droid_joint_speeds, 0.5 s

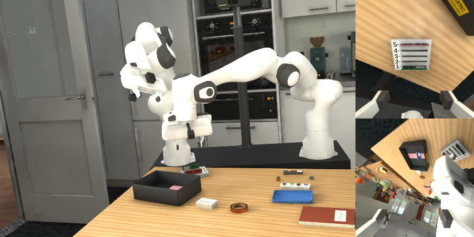R joints 36 -24 -33 138 16 21 -68, 607 -339 1189, 64 32 -70, -69 63 -35, 80. L joints 33 51 25 58 -20 74 -107, 584 -206 977, 0 -1 -100, 31 -95 1, 80. Camera 2252 80 1440, -96 -18 -20, -17 98 -10

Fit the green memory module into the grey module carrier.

[0.00, 0.00, 0.00, 0.00, 0.00, 0.00, 0.00, 0.01, 0.01, -0.01, 0.00, -0.03, 0.00, 0.04, 0.00, 0.00]
